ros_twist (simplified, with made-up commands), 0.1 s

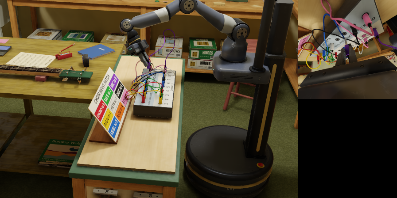R 541 306 156, -54 32 -78, -50 -87 -1, 13. Base. Camera 362 2149 998, 8 -87 -49, -99 -10 2

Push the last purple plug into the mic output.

twist: {linear: {x: 0.000, y: 0.003, z: -0.026}, angular: {x: 0.01, y: 0.06, z: -0.04}}
gripper: {position: 0.000}
cmd_vel: {linear: {x: 0.000, y: 0.000}, angular: {z: 0.00}}
